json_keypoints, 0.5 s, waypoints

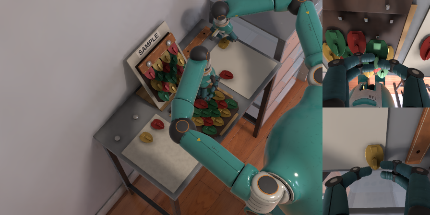R 552 -372 45, -3 -23 -97, 100 -9 0, 15, tips 0 -17 130, 12 15 130, -12 16 131. L 462 -89 54, -24 3 -97, -12 -99 0, 4, tips 0 11 129, 12 -10 131, -12 -10 130. Base. Camera 72 649 1546, 32 -35 -88, -84 -54 -9
{"right": {"points": [554.7, -344.7, 162.2, 534.2, -370.5, 45.5, 569.2, -373.6, 45.3], "thumb": [0.0, -16.9, 129.7], "index": [11.5, 15.0, 130.4], "middle": [-11.5, 15.5, 130.6]}, "left": {"points": [490.4, -92.3, 170.7, 460.7, -100.9, 54.2, 463.5, -76.7, 54.2], "thumb": [0.0, 11.1, 128.8], "index": [11.5, -10.4, 130.6], "middle": [-11.5, -10.4, 130.2]}, "base": [0.0, 0.0, 0.000]}

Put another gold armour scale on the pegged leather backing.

{"right": {"points": [554.2, -343.6, 162.1, 534.5, -369.7, 45.4, 568.7, -372.6, 45.3], "thumb": [0.0, -16.3, 128.8], "index": [11.5, 15.1, 130.3], "middle": [-11.5, 15.1, 130.5]}, "left": {"points": [490.4, -92.6, 169.6, 460.9, -99.6, 53.0, 463.2, -79.8, 52.9], "thumb": [0.0, 0.1, 121.1], "index": [11.5, -0.5, 124.6], "middle": [-11.5, -1.4, 124.5]}, "base": [-0.3, 0.5, 0.000]}
